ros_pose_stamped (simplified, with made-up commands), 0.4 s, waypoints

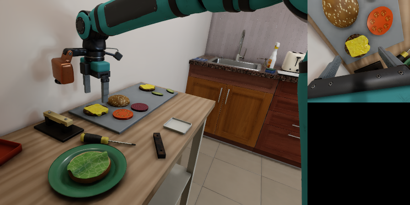R 742 -260 83, 0 0 -100, -92 40 0, 102. Camera 361 264 331, 27 -88 -39, -94 -33 9
pose: {position: {x: 0.7423, y: -0.2602, z: 0.0831}, orientation: {x: -0.549, y: 0.836, z: 0.001, w: 0.001}}
gripper: {position: 0.1024}

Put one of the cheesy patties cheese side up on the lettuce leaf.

pose: {position: {x: 0.7469, y: -0.2672, z: 0.0705}, orientation: {x: -0.543, y: 0.840, z: -0.001, w: 0.001}}
